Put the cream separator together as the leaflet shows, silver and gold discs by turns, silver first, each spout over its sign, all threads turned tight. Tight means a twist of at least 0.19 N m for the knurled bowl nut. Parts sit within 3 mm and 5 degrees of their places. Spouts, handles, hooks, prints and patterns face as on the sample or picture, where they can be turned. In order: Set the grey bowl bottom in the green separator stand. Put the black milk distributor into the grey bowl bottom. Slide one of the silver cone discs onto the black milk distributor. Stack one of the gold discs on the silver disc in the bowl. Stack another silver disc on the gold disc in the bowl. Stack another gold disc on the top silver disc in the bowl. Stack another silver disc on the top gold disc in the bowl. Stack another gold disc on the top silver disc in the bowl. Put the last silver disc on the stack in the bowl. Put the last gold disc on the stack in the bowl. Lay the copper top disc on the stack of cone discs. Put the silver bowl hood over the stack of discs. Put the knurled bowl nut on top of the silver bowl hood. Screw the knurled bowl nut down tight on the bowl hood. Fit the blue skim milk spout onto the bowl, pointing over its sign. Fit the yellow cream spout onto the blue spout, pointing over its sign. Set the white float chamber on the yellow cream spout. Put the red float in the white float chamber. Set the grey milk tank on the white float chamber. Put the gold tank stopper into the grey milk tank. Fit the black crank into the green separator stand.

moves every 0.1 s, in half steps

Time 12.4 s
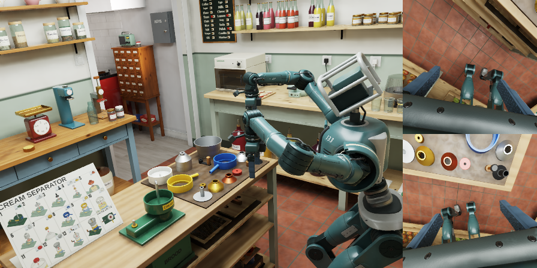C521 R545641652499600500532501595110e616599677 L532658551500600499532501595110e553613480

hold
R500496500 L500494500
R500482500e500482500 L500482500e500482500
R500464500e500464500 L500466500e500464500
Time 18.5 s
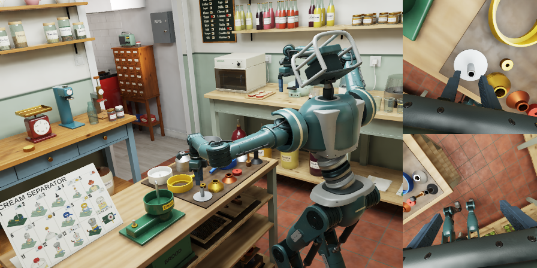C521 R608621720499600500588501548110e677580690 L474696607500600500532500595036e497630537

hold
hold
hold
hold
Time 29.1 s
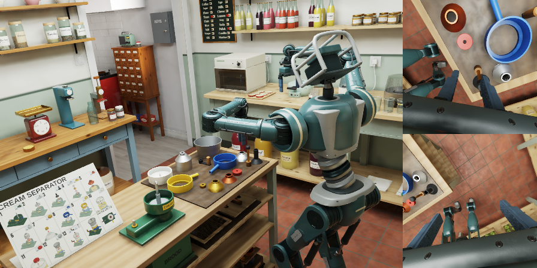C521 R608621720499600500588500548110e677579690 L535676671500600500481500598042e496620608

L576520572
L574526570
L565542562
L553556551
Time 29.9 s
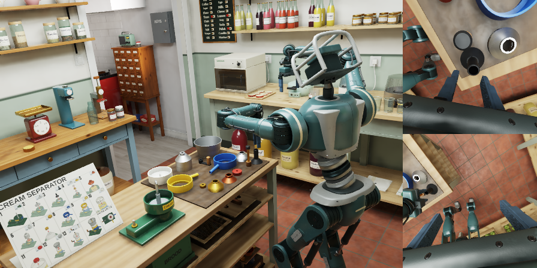C521 R608621720499600500588500548110e677579690 L555691691500600500482500598042e512627630

hold
hold
L490508503
L484518507500498500500
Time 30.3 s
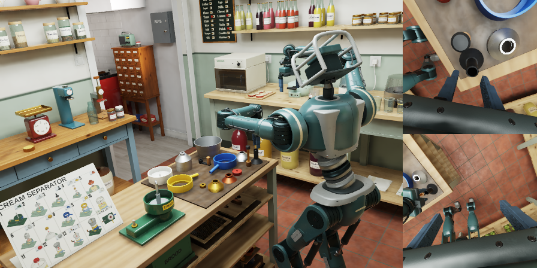C521 R608621720499600500588501548110e677579690 L555692691500600500482500598042e511627630

L488526507
L498530504
L500530500
L500528500
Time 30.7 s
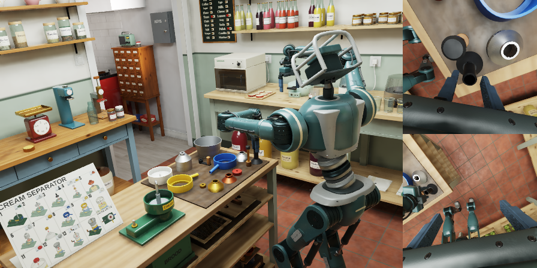C521 R608621720499600500588501548110e677579690 L553699692500600500481500598042e512630631

L500520500
L500512500
L500506500
hold
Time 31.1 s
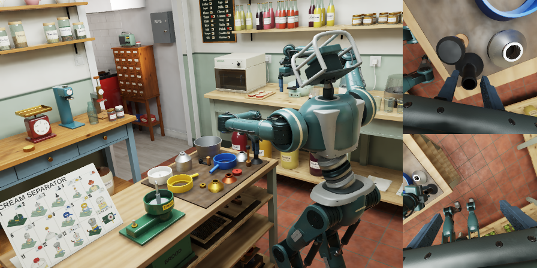C521 R608621720499600500588501548110e677579690 L553701692500600500481500598042e512632631

hold
L500500500500500500475
hold
hold
hold
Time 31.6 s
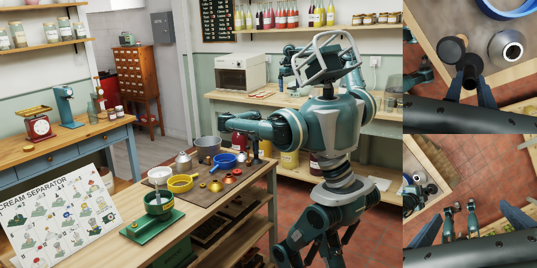C521 R608621720499600500588501548110e677579690 L553701692500600500481500598026e512632631

hold
hold
L500490500
L500472500
L500444500
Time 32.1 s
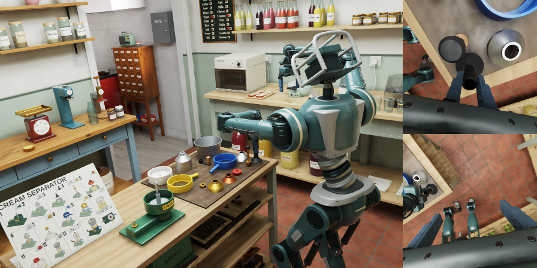C521 R608621720499600500588501548110e677579690 L553700692500600500481500598025e512631631

L500416500
L500398500
L500390498
L494390494
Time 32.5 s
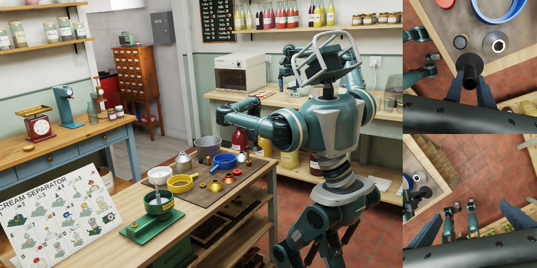C521 R608621720499600500588501548110e677579690 L553678692500600500481500598025e511621630

L485392485e493442482
L470402470
L451418453
L437438440
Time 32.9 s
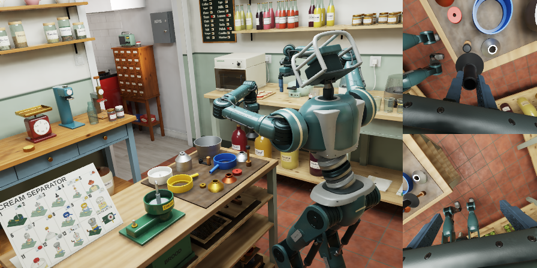C521 R608621720499600500588501548110e677580690 L548659687500600501481499598025e507610622

L428456430
L424470426
L420482423
L418490423
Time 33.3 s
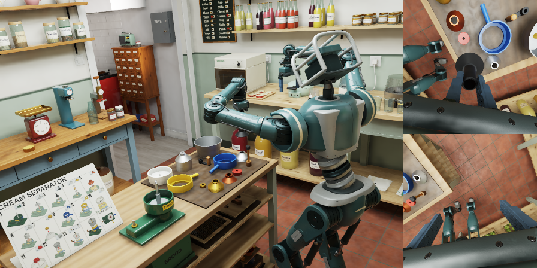C521 R608621720499600500588501548110e677580690 L530650670500600501481499598025e496610604

L418496423e467508406
L418500423
L420500423
L420500423
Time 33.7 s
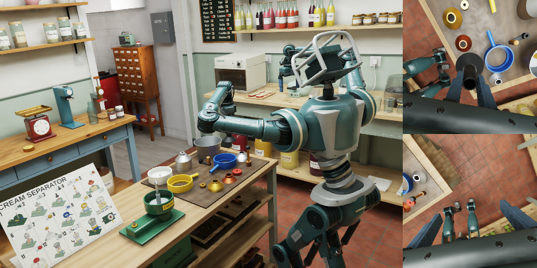C521 R608621720499600500588501548110e677580690 L513649653501600501481500598025e490613584

L418500421
L418500421
L420500423
L420500423
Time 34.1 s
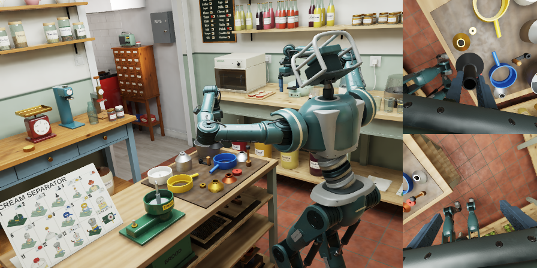C521 R608621720499600500588501548110e677580690 L495649636501600500481500598025e489618565

L418498423500500502500
L418498421
L418500421
L418500423
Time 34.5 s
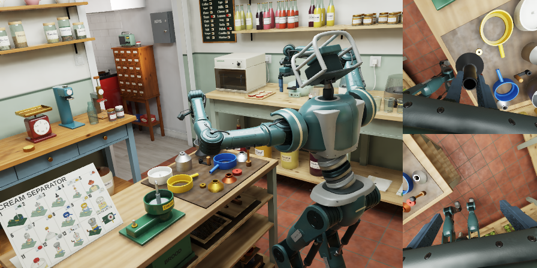C521 R608621720499600500588501548110e677580690 L477649619501600501481500598025e492622551

L420500423
L420500421
L418500421
L418498423
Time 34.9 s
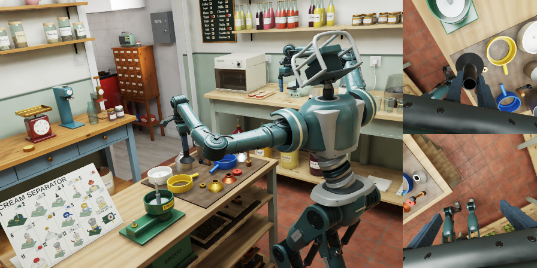C521 R608621720499600500588501548110e677580690 L462649604501600500481500598025e494625543

L420500423
L420502423
L418502423
L420504427
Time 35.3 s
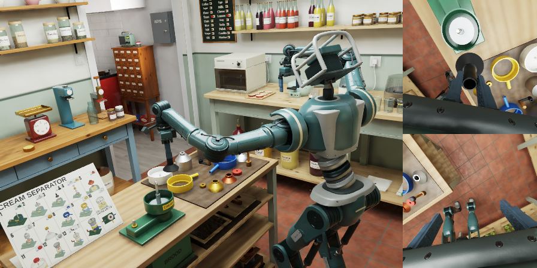C521 R608621720499600500588501548110e677580690 L442649585501600501481500598025e495625542

L426506432
L439508444
L458510464
L477510483
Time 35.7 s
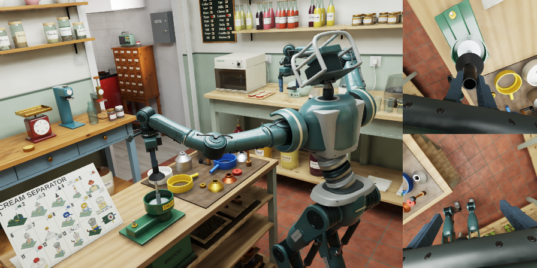C521 R608621720499600500588501548110e677580690 L429651572501600501481500598025e493624546

L490504495
hold
hold
hold
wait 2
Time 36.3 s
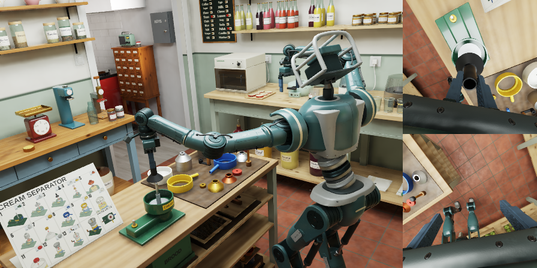C521 R608621720499600500588501548110e677580690 L428652572501600500481500598025e493624546

L500500502
hold
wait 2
L502508500
L504520500
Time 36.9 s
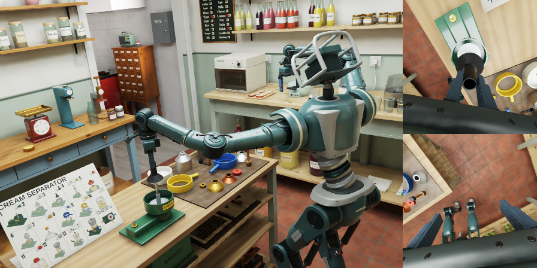C521 R608621720499600500588501548110e677580690 L428652572501600500481500598025e493624546

L502538498
L500554500
L500564500
L500566500
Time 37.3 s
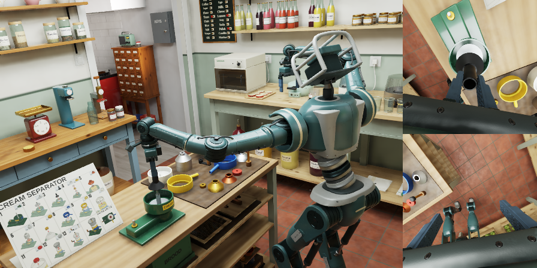C521 R608621720499600500588501548110e677580690 L428664572501600500481500598025e495626542

L500560500
L500552500
L500540500
L500532500
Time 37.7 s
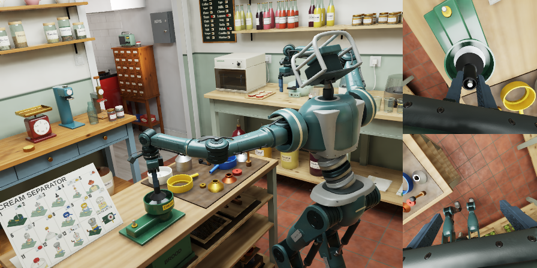C521 R608621720499600500588501548110e677580690 L428675572501600500481500598025e496627540

L500532500
L500534500
L500528500
L500520500
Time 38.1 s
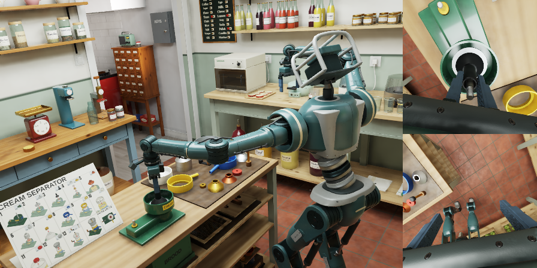C521 R608621720499600500588501548110e677580690 L429681572501600500481500598025e496627540

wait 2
L500502500
hold
L500502500500500500517
hold
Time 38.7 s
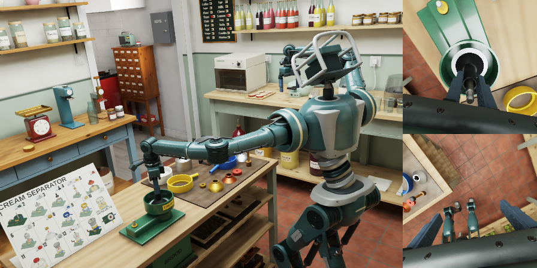C521 R608621720499600500588501548110e677580690 L429683572501600500481500598026e496627540

hold
hold
L500496500
L500480500
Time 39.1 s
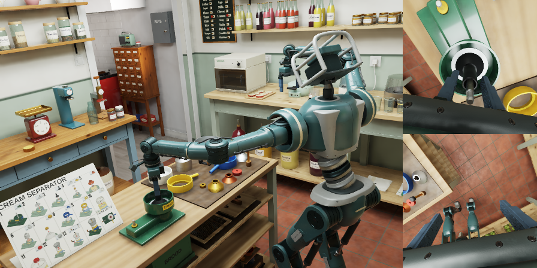C521 R608621720499600500588501548110e677580690 L429683572501600500481500598042e496627540

L502460502
L508432508
L517418521
L535436546
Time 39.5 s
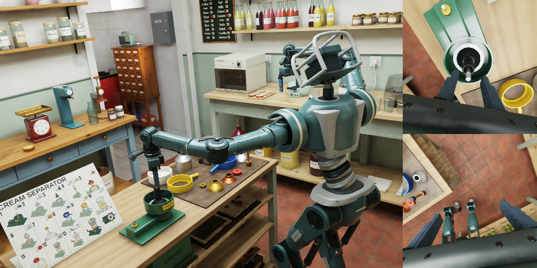C521 R608621720499600500588501548110e677580690 L430670574501600500481500598042e496626540

L554468569500498500508
L564498580500496498500
L567516584500496498500
L569526588
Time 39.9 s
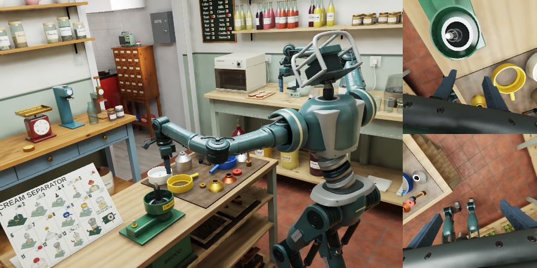C521 R608621720499600500588501548110e677580690 L443667590500600500479500598050e496626539

L569526588500498500500
L567524586500496500500
L567524586502496498500
L567526586502496498500
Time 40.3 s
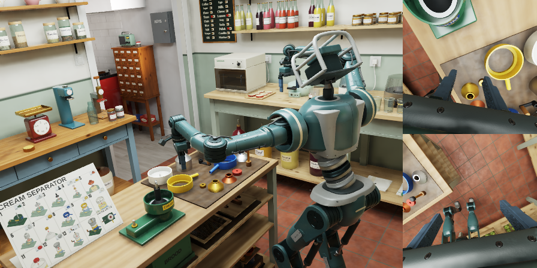C521 R608621720499600500588501548110e677580690 L456672607500600500477500597050e494627544

Re500500500 L569526586e483498543
L569524586500498500500
L567520586500496500500
L567524584500496498500
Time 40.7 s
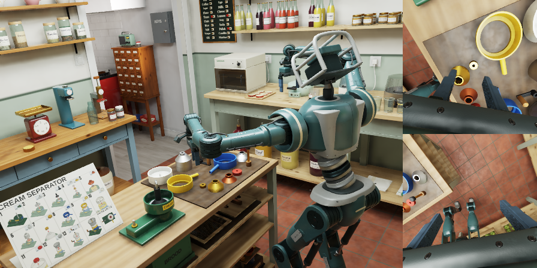C521 R608621720499600500588501548110e677580689 L471678626500600500475500597050e490627555

L567524586
L567524586502498500500
L567524586500496500500
L567524586500496500500
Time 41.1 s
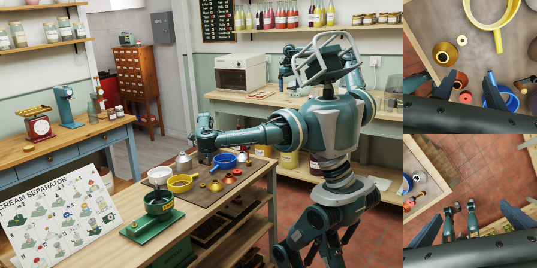C521 R608621720499600500588500548110e677580689 L488684646500600500472500596050e488629571

L567524586500496500500e501504584
L567524584e509504591
L567522586502498500500e515506593
L567524586502496498500
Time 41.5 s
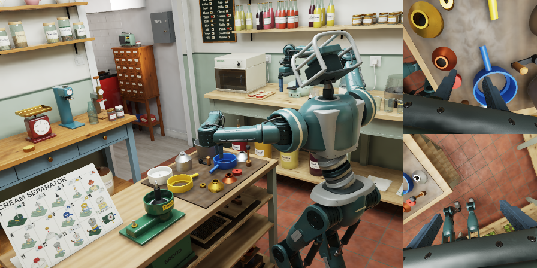C521 R608621720499600500588501548110e677579689 L502689665500600500470500595050e490630591

L567524586
L567524584500496500500
L567524584
L567524586500498500500
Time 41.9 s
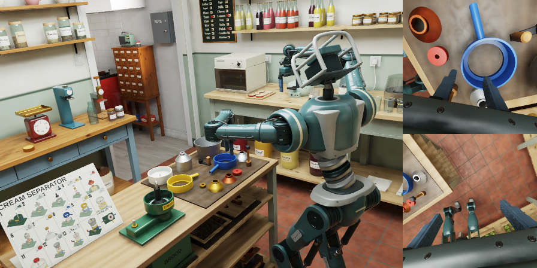C521 R608621720499600500588500548110e677580689 L517694684500600499467501594050e497633612

L567524586502498500500
L564522580502496500500
L558520571
L543514555
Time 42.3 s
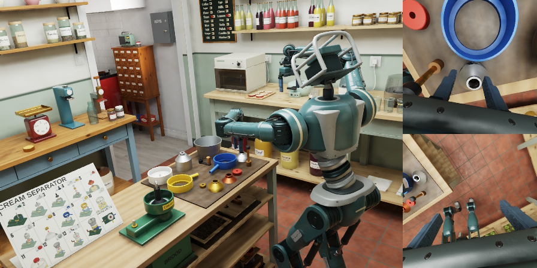C521 R608621720499600500588500548110e677580689 L531699701500600500465500594050e511636629

L528510536
L511504517
hold
L500500500
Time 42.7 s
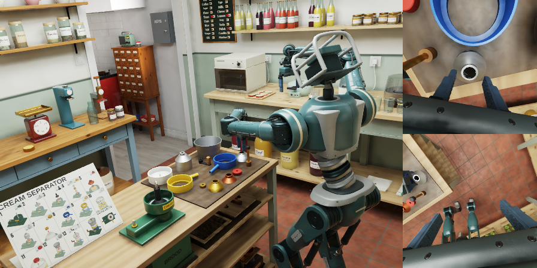C521 R608621720499600500588501548110e677580689 L535700706500600500465500594050e516637633

hold
hold
hold
L498500498
hold
